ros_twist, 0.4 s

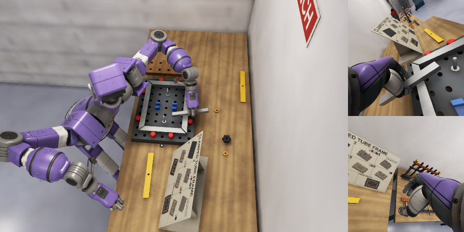R 350 -379 326, 0 0 -100, 100 0 0, 40, tips 15 19 124, 24 75 126, 7 75 126, -10 41 66. L 360 293 119, 1 1 -100, -58 82 0, 15, tips 15 -32 124, 23 -62 125, 5 -62 125, -10 -43 56. Base. Camera 789 -617 1529, -29 49 -82, 88 48 -2

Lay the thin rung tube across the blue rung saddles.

right_twist: {linear: {x: 0.000, y: 0.000, z: 0.000}, angular: {x: 0.00, y: 0.00, z: 0.00}}
right_gripper: {position: 0.040}
right_thumb: {thumb_x: 0.000, thumb_y: 0.000, thumb_z: 0.000}
right_index: {index_x: 0.000, index_y: 0.000, index_z: 0.000}
right_middle: {middle_x: 0.000, middle_y: 0.000, middle_z: 0.000}
right_ring: {ring_x: 0.000, ring_y: 0.000, ring_z: 0.000}
left_twist: {linear: {x: -0.097, y: 0.000, z: 0.001}, angular: {x: -0.01, y: 0.00, z: -0.41}}
left_gripper: {position: 0.000}
left_thumb: {thumb_x: 0.000, thumb_y: 0.000, thumb_z: 0.000}
left_index: {index_x: 0.000, index_y: 0.000, index_z: 0.000}
left_middle: {middle_x: 0.000, middle_y: 0.000, middle_z: 0.000}
left_ring: {ring_x: 0.000, ring_y: 0.000, ring_z: 0.000}
cmd_vel: {linear: {x: 0.000, y: 0.000}, angular: {z: 0.000}}
